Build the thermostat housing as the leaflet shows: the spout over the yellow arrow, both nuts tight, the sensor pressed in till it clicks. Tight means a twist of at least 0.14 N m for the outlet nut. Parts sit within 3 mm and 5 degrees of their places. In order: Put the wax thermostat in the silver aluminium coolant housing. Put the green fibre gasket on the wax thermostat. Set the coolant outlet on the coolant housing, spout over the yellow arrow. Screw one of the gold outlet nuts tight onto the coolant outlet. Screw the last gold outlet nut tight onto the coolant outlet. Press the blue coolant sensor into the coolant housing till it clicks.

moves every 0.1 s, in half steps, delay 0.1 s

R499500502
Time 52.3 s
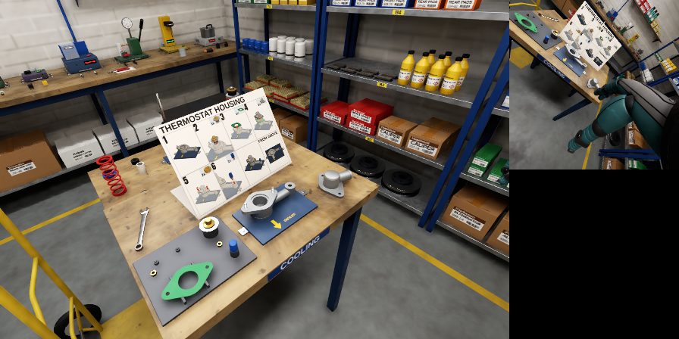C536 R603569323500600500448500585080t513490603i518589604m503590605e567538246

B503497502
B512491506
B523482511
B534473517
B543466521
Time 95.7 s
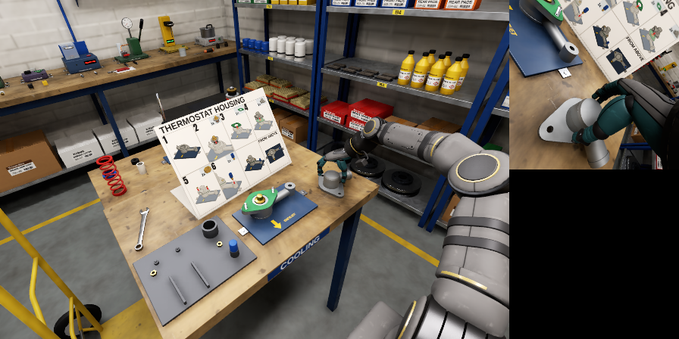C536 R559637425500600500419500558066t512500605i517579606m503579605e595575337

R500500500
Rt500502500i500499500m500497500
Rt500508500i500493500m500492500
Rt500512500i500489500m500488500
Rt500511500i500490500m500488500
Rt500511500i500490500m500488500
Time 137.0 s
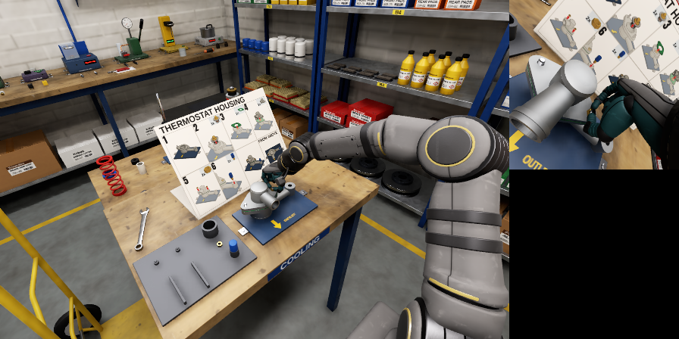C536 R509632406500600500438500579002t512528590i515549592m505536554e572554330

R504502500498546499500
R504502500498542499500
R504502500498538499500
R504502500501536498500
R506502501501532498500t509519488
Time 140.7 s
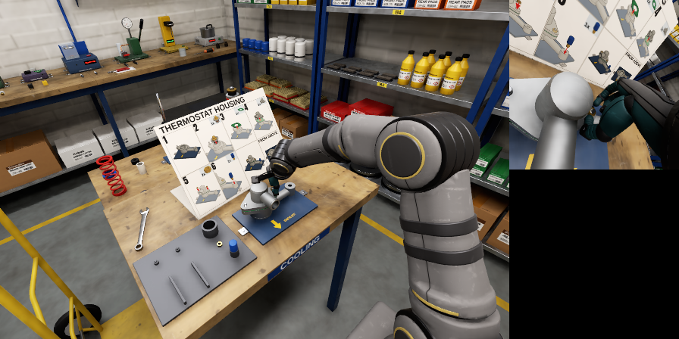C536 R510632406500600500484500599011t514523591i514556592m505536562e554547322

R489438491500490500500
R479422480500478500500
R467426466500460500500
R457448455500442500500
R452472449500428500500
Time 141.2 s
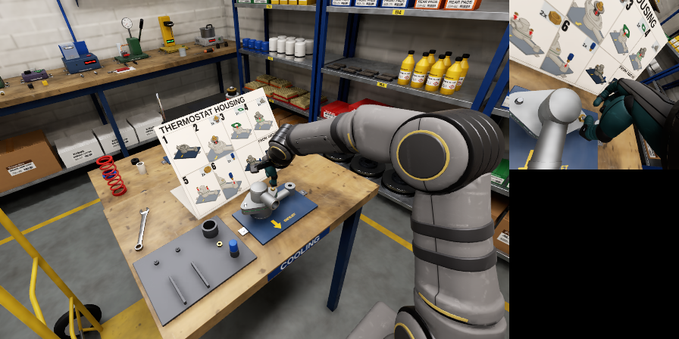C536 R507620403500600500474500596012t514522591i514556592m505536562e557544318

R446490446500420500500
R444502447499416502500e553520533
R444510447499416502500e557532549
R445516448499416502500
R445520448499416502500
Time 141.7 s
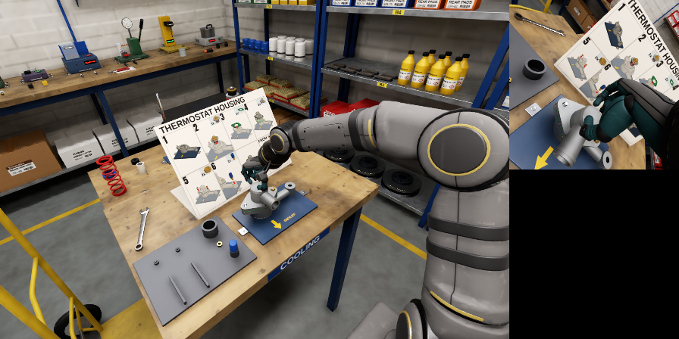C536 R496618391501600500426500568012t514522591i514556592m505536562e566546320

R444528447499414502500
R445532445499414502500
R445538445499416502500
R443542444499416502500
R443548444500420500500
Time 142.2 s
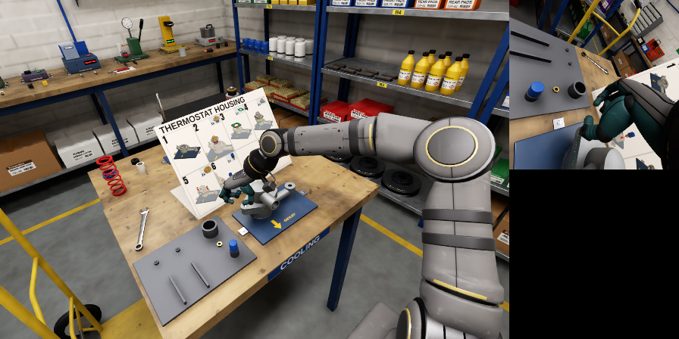C536 R484623380500600501401500512012t514522591i514556592m505536562e572558335

R445552445500424500500
R452556449500436500500
R459556456500450500500
R471548471500470500500
R483534482
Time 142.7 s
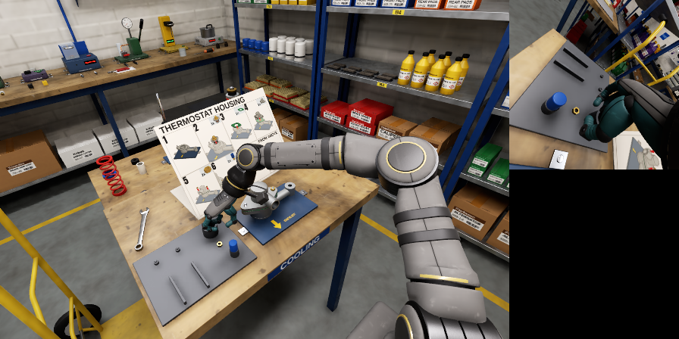C536 R473635369500600500408500461012t514522591i514556592m505536562e564572346

R493518493
hold
R500502500
hold
R500500500
hold
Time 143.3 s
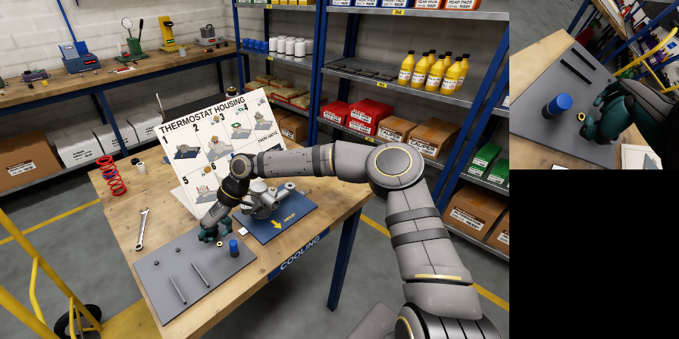C536 R471639367500600501411500455012t514522591i514556592m505536562e562575347

R500510500
R501524503
R501536503498500499500
R501540503
R499532502
R500522500
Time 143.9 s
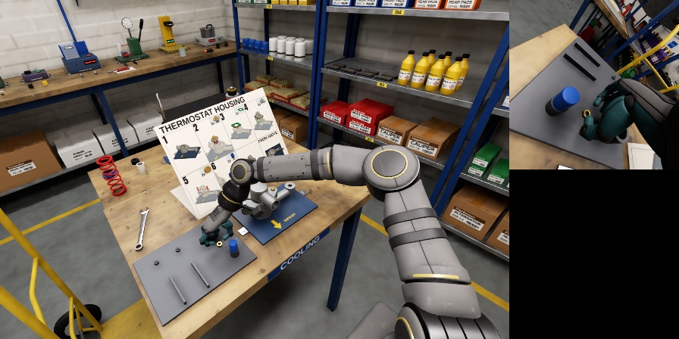C536 R471644367500600500410500455012t514522591i514556592m505536562e561577348

R502512501
hold
hold
R500500500
Ri500501500
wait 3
Rt500504500i500497501
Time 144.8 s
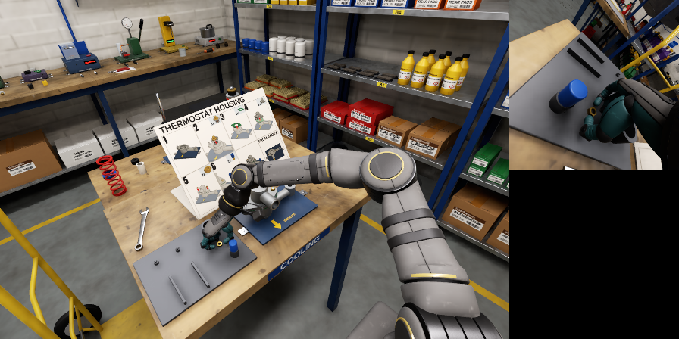C536 R471647367500600500410500455012t514522591i514557591m505536562e561578349

R500502500t500505500i500496501
Ri500495501
Ri500495500
R502502501i500495500
Rt500501500i500495500
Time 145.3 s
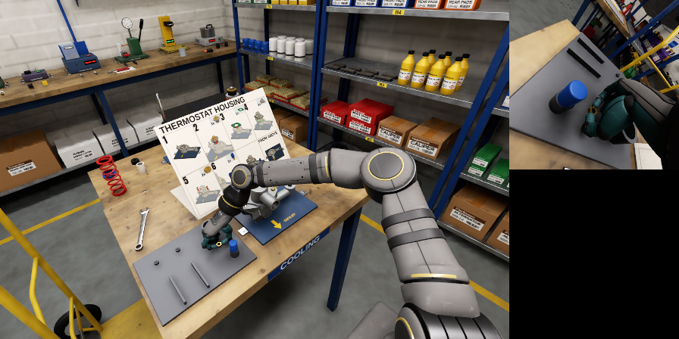C536 R471647367500600500410500455004t514527591i515551591m505536562e561578349

Rt500498500i500499500
Rt500500499i500499499m500500499
Rt501502498i501498498m500500497
Rt501504498i501496499
Rm500500497
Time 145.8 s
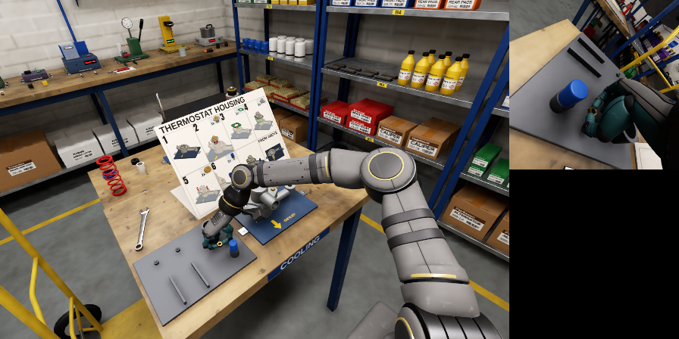C536 R471647367500600500410500455004t515526590i516549591m505536560e561578349

Rm500500497
Rt500504499
Rm500500497
R500500500
R500494500
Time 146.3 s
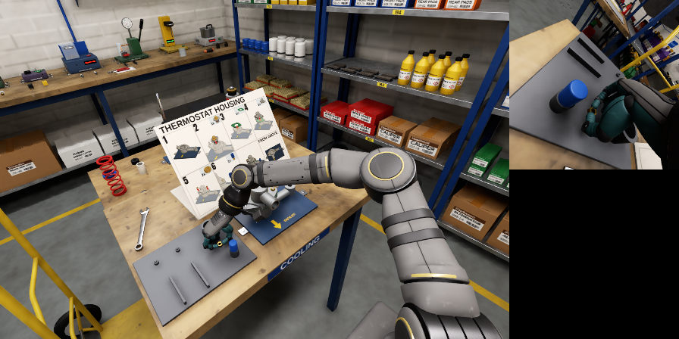C536 R471647367500600500410500455003t514527590i516549591m506536556e561578349

R500488500
R505474508499506502500m500501499
R513460517499514502500
R527450533501534503500
R539444547501554503500
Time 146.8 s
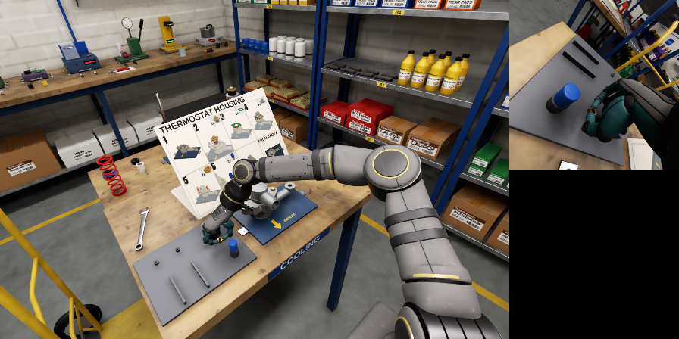C536 R472643368500600499409499460003t514527590i516549592m506537554e562577348

R548442560500572504500
R553444566497580505500
R553450566497582505500
R552456565497578505500
R546466559500568504500
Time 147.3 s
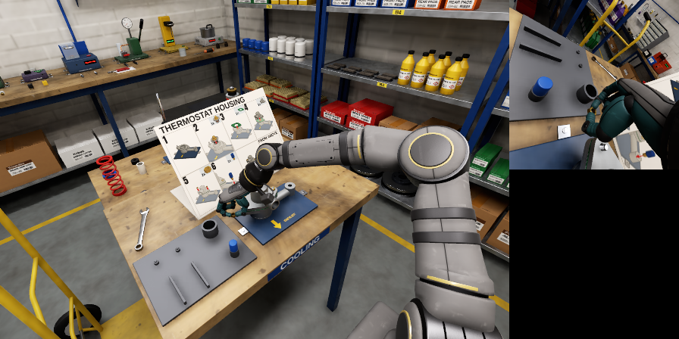C536 R482631381496600499401496511003t514527590i516549592m506537554e571563339

R541478551501556503500
R531494538501538503500
R519508523500520500500
R507514511
hold
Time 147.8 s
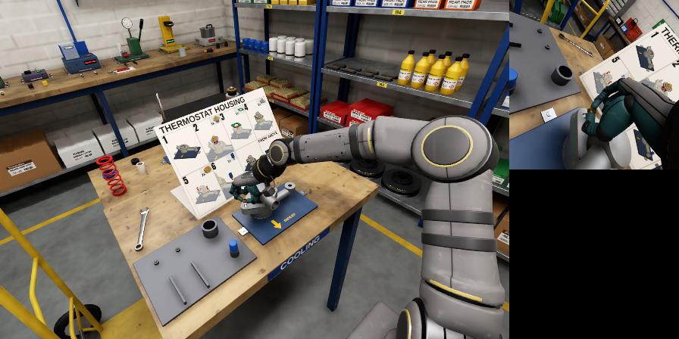C536 R489629389494600501410495542003t514527590i516549592m506537554e571555332

hold
Rt501503500i500496498
R500500500
hold
hold
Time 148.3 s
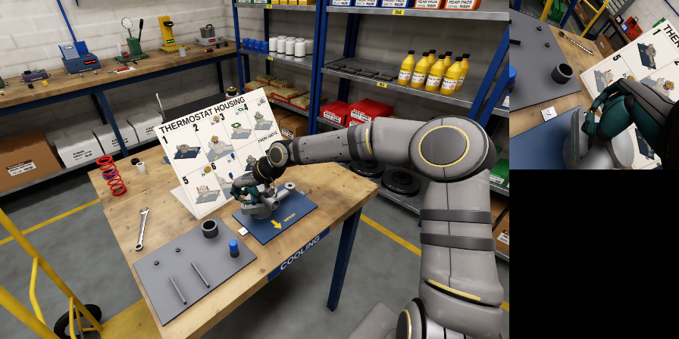C536 R489630390495600501410495543003t515527591i515549592m506537554e570555332

R502502501501500503500
R502504501501500506500
R502506501
R500508500
R500510500
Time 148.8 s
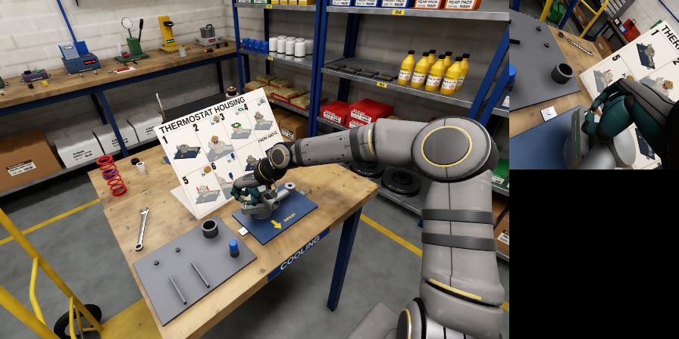C536 R489630390493600501410493543003t515527591i515549592m506537554e572556332

R500510500
hold
hold
hold
R500502500499508497500t500502499i500497499
R500502500499518497500t500501500i500499500
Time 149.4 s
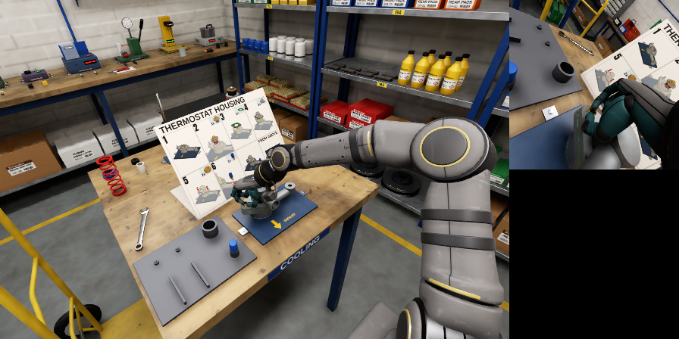C536 R489632390492600501410493543003t515527591i515549592m506537554e572556333

R500502500499528494500t500499500i500501500
R500502500497536493500t500498500i500502500
R498504499497538493500t500498500i500502500
R497502493497538493500t500498500i500502500
R504502486499534494500
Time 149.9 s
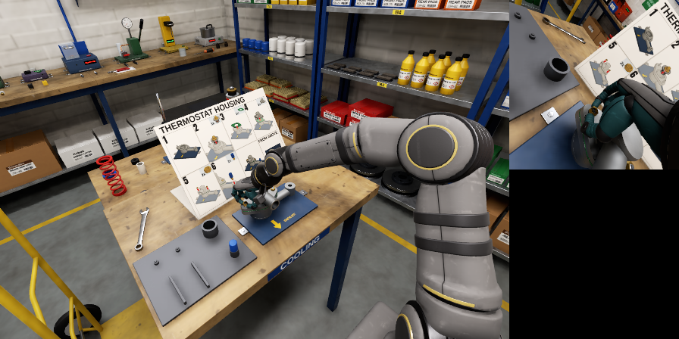C536 R489633389497600501421497561006t515525591i515551592m506537554e563550328

R516500482499530494500
R530500497500520496500
R536500518t500501500
R512502531i500496498
R478504531i500493498
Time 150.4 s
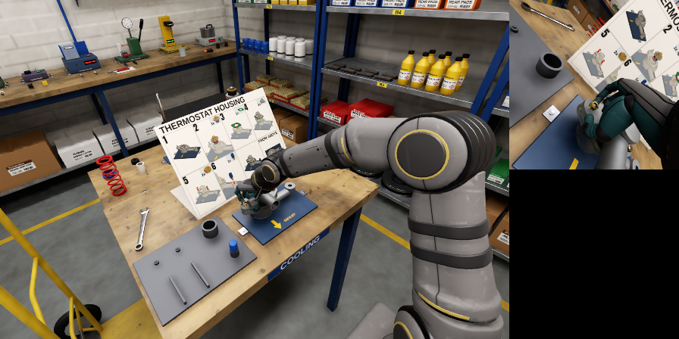C536 R493632389500600501432499574010t515524591i515557593m506537554e557546320

R450502509i500496498
R450500486i500499500m500500501
R487500468i500502500m500500502
R520502468t505504499
R549502493
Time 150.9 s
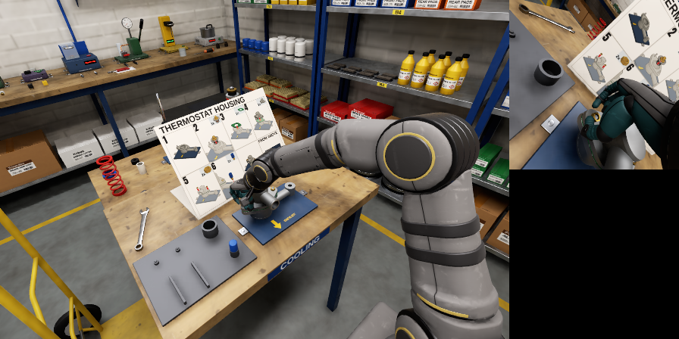C536 R487633388500600500432500573008t514524591i515552591m506537556e553547322

R551500517m500500501
R515500533i500498500m500499502
R477502533t499500500i500494499
R450500509t499499500i500496499m500500501
R450500486i500499500
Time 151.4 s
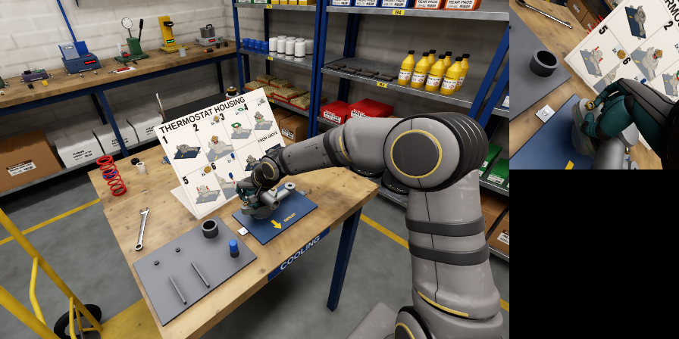C536 R490633392500600500432500573007t515525591i515553591m506536558e556547322

R487500468t501502500
R520502468t505504499i500501500
R546502493
R551500517m500500501
R515500533
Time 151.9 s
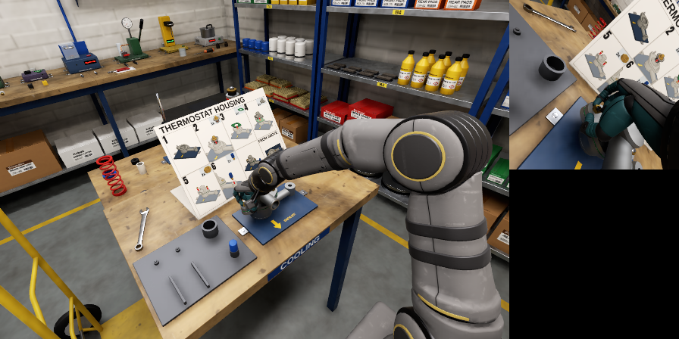C536 R491633387500600501432499573008t515526591i515557592m506537558e555546320

R478502531t500499500i500494499
R450500509
R450500486t499499500i500499500
R487500468
R520500468t504504499i500501500
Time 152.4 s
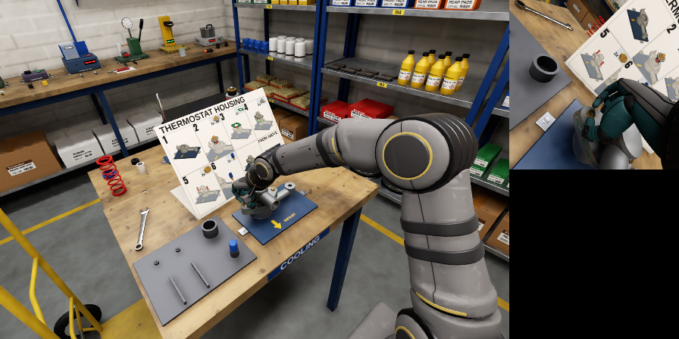C536 R488633390500600500432500573010t511522592i515553591m506537559e553548323

R548502494t503504499
R551500517t501501500m500500501
R515502533
R478502531i500494499m500500501e490520531
R448500508
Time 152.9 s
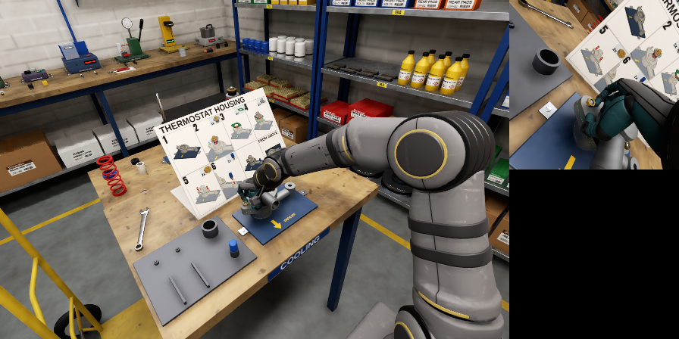C536 R493633390500600500432500573007t515526591i515554591m506537559e557546321

R451500488
R487500468
R520502468i500501500
R547502492t503505498
R551500517t501502499m500500501
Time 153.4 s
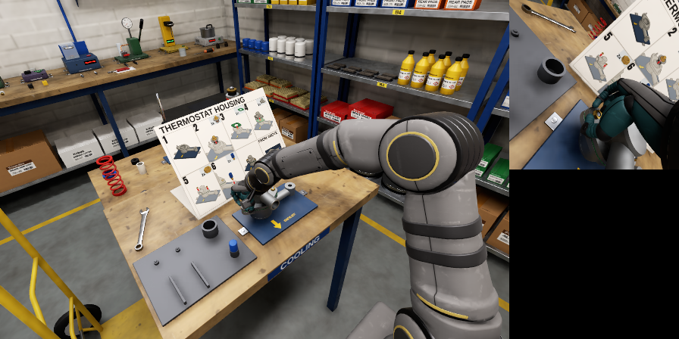C536 R489633387500600501432499573007t514525591i515553591m506537560e554546321

R515500533t501500500
R479502534t500499501i500494499
R450500509
R450500486
R487500468
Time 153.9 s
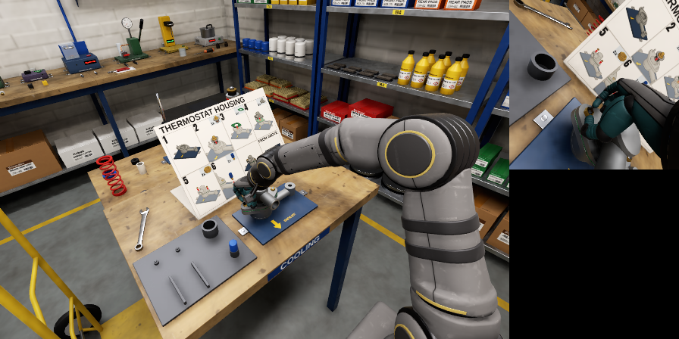C536 R489633392500600500432500573010t512522591i515553592m506537561e555548323

R520502468t504505499i500501500
R551502494t503504498
R551500517m500500501
R515500533t500500499
R477502533t499499501i500494499
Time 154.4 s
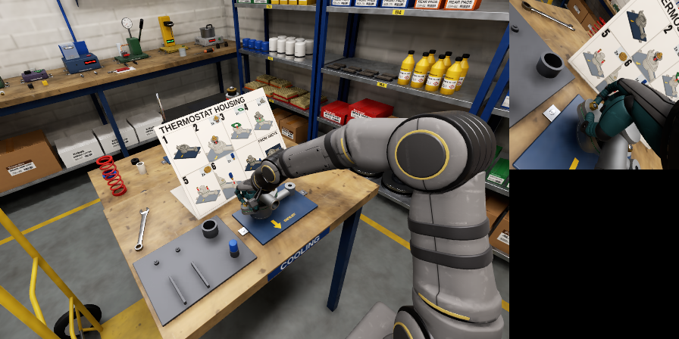C536 R493633389500600501432499573008t516526590i515557592m506537561e556546320

R450500509t499499501i500496499
R450500486i500499500
R487500468
R520502468t505504499
R546502493t504504498
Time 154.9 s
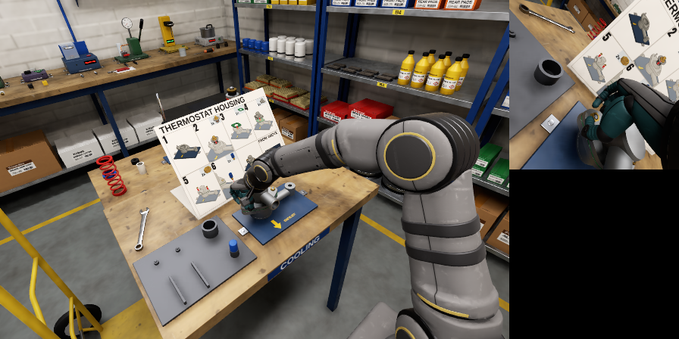C536 R487633388500600500432500573008t513524591i515553592m506537561e553547322

R551500517
R515502533t500500499
R480502532t499499500
R450502509i500497499
R450500486
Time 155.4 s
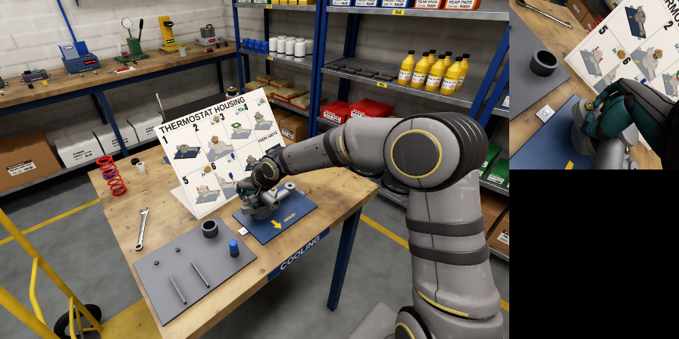C536 R490633392500600500432500573007t515526590i515553592m506537561e556547322

R487500468t501502500
R517500468i500501500
R546502493t504504499
R551500517t502501500
R515500533t500501500
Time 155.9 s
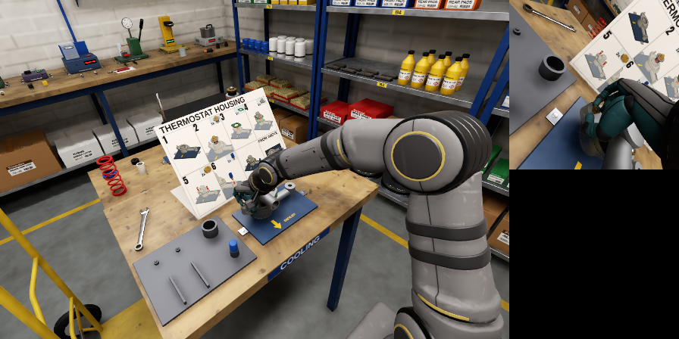C536 R491633387500600501432499573008t515526590i515557592m506537561e555546320

R478502531t499500500i500494499
R450500509
R449500487i500499500
R477500476
R498500480t505504499
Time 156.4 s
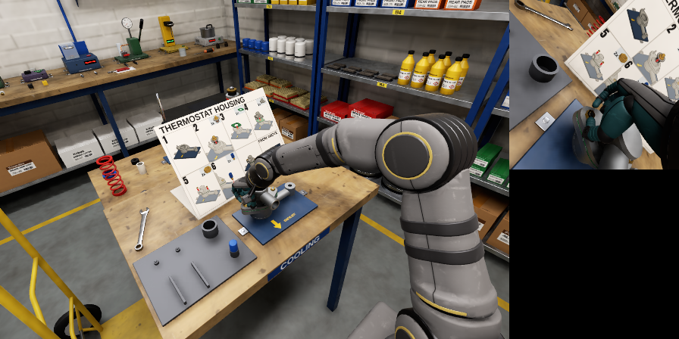C536 R488633390500600500432500574010t510522592i515553591m506537561e553548323

R511502493t505505498
hold
Rt501501500m500500501
Rt499499500
hold
hold
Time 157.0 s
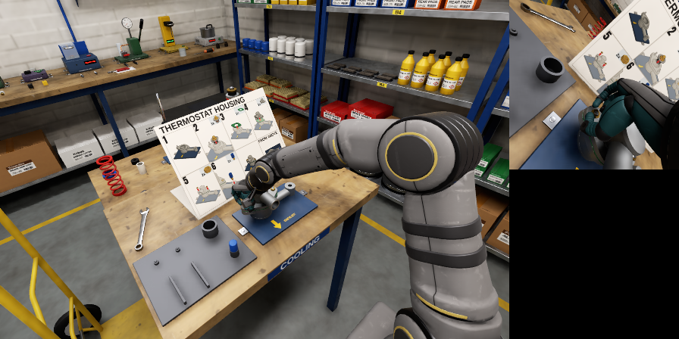C536 R488633388500600500432500573006t515526590i515553591m506536562e554546321

R511500493497500501500
R522498488
R536498499
R536498518
R512502533
R477502533i500493498
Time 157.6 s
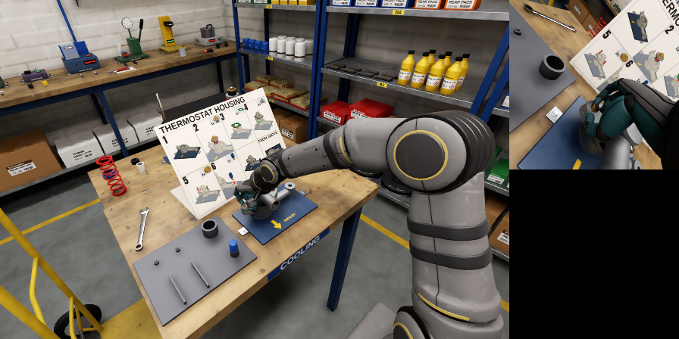C536 R492632388500600500432500573009t515526590i514559593m506537562e556546320

R449500511
R450500486i500499500
R488498469
R522500469t504505499i500501500
R551500494
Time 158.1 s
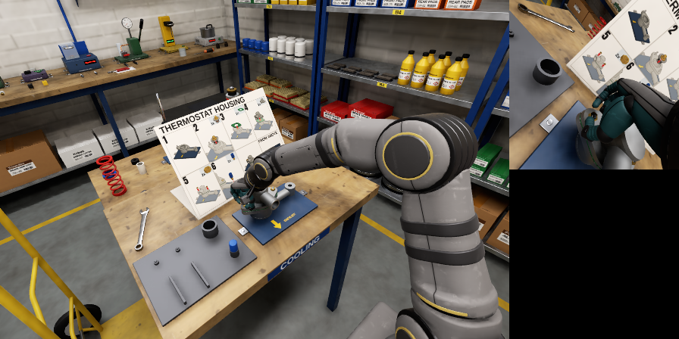C536 R487633389499600499432500573009t513523591i515553591m506537562e553547322

R551498517t501501500
R517500534
R477502530i500493498
R449500511t499499500i500495499
R452500487i500499500
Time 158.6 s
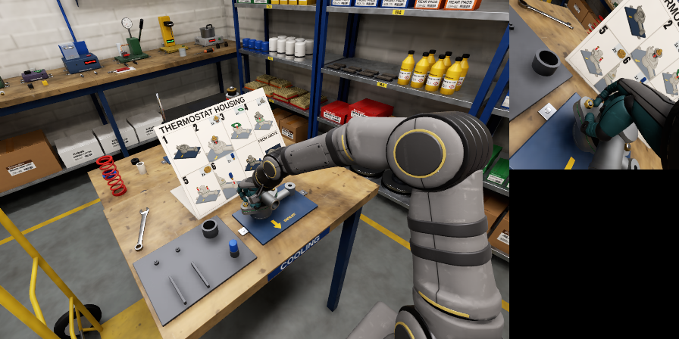C536 R492633391500600499432500573006t515526591i515554591m506536562e556547322

R486500470t501502499
R520500468t504504498
R549502493t503504498
R551498517t501501500
R518502535e511512523
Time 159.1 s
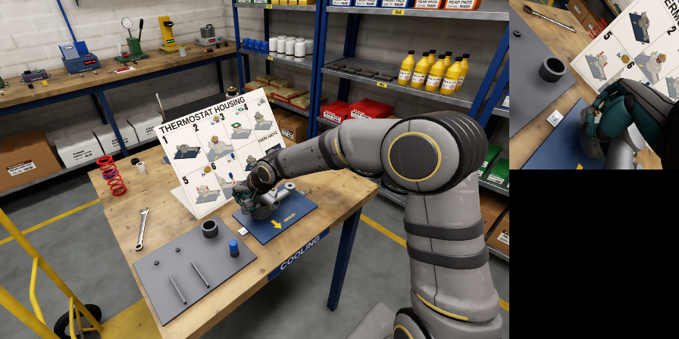C536 R490633387499600500432500573008t515526590i515555592m506537562e555546320

R478502531498502499500i500494498e488520530
R449500511i500496499e470514519
R450500486i500499500
R487498468
R520500468i500501500
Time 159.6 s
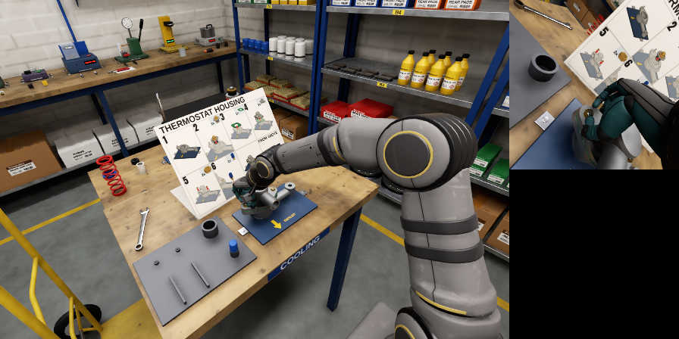C536 R488633391500600499433501574010t511522592i515553591m506536562e554548323

R549502493t502504498
R551500517t500501499
R518502535
R479502534i500493498
R449500511
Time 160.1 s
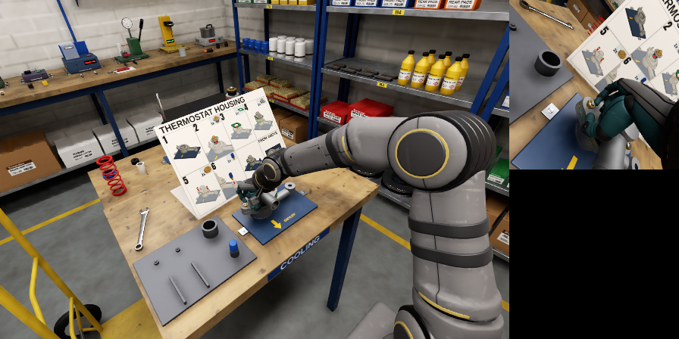C536 R493633390500600499432500574008t515526590i515556592m506537562e557546321

R450500486i500499500
R487498468
R520500468t505504499
R549500493t503504499
R551498517t501501500
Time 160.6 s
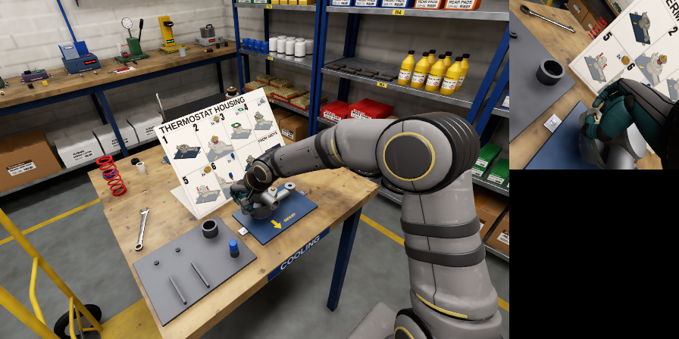C536 R488633388500600499432501574007t514525591i515553591m506537562e554546321

R518502535
R480502532
R449500511i500497499
R449500487i500499500
R476500478
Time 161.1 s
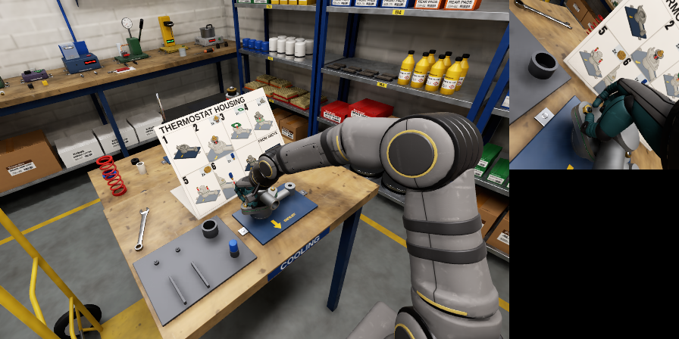C536 R490633392500600499433501574009t514523591i515553592m506536562e554548323

R499500483t502504498
R516502493
hold
hold
hold
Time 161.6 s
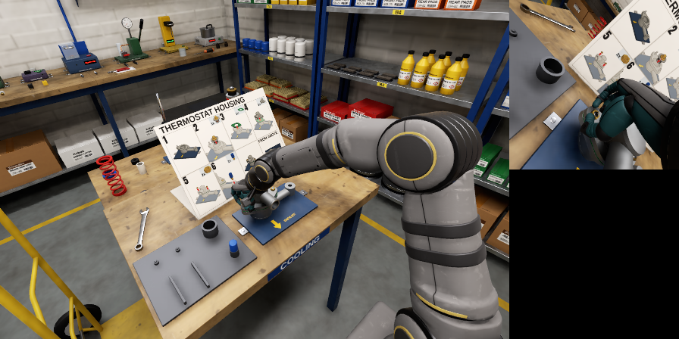C536 R488633388500600499433500574006t515526590i515553592m506537562e554546321

hold
R506500506500486500500t500499501i500501500
R508500510501472498500
R510498511500460500500t500499500
R506498506500460500500t500502500i500497500
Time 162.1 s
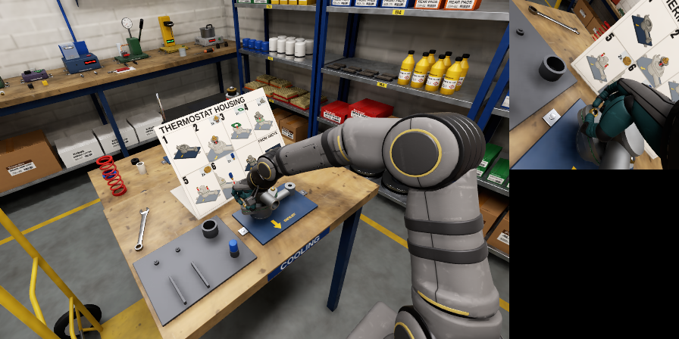C536 R489633389500600500428501569007t515525591i515553592m506537562e556547323

R502498504501472503500t500505500i500495500
hold
R500500500500498500500
R500500500500506500500t500502498i501496498
R500502500498522499500t501509494i502489494m500500498
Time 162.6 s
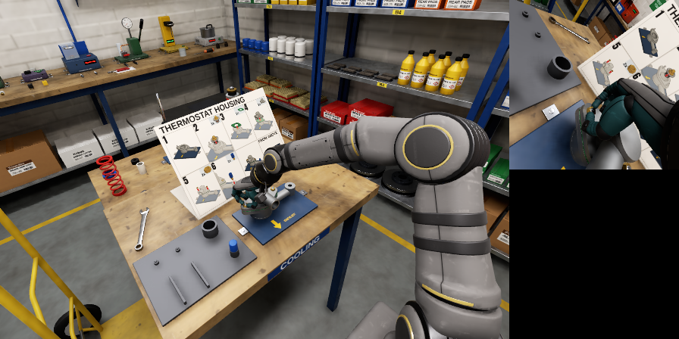C536 R490632390500600500417500556003t515528591i515551592m506537562e563550328

R502502501500542500500t502516490i504484489m500500497
R503502499498562499500t503518489i504483488
R503502499500576500500t503519489i504482488m500500497
R503500499500582500500
R503500499502584501500m500500497e421492442
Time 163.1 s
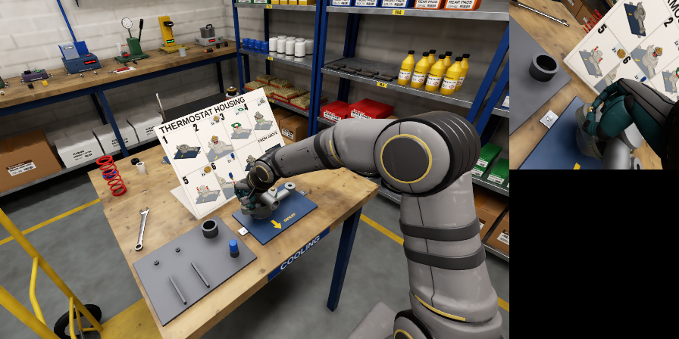C536 R490633389500600499442501582002t514529590i515550591m506537558e552546320

R503498499502578501500
R502498501503568499500t503514492i503485491
R502498501503540499500t501505498i501495498m500500501
R502498501501512498500t501499500i500501500
R502500501500490500500t501498500
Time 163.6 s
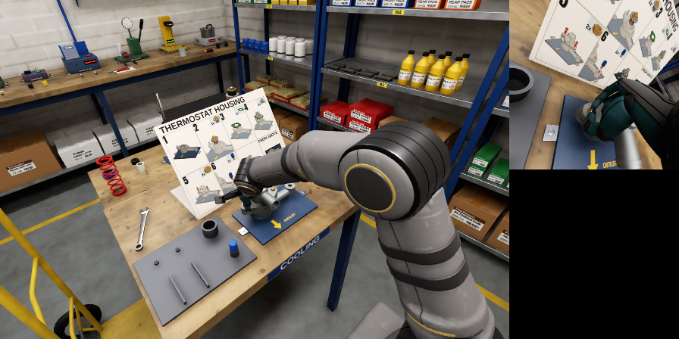C536 R490633389500600500484500599002t513529590i515550592m506537556e539545311

R501500503500478500500t501497500i500502500
R499500502500460500500t500497500i500502500
R499500502500440500500i500502500
R500502500498422499500t500499500m500500501
R502502501499412502500i499501500m500500503
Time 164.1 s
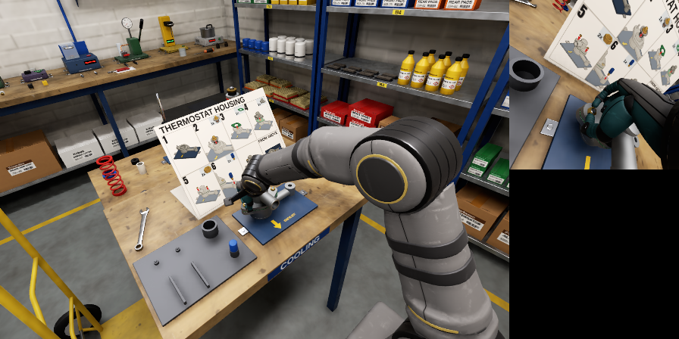C536 R490633389501600500460501592007t514525590i516553592m506537557e543545313

R499502502499404502500i499501500
R499500502499394502500
R499498502499394502500i499502501
R499496502500402504500e593584590
R501496503500426504500
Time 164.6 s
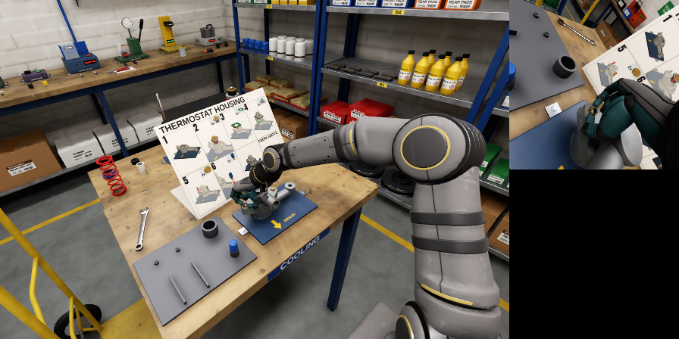C536 R490633389502600500410502543007t514525590i515553591m506537560e562551329

R501496503498456503500i500501501
hold
Ri500499500m500500501
Rm500500502
hold
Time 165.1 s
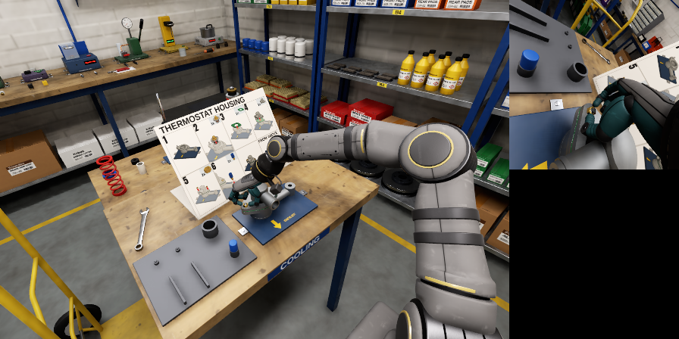C536 R490632390500600500402500518008t514525590i515554592m506537562e570561338

hold
R498500499500498500500
R497502501502496501500t501502500i501497500
Rt501504500i501495500
R498500499500500500500i501495500
R500500500t500499500i500495500
R500500500500504500500t500501499i500497498
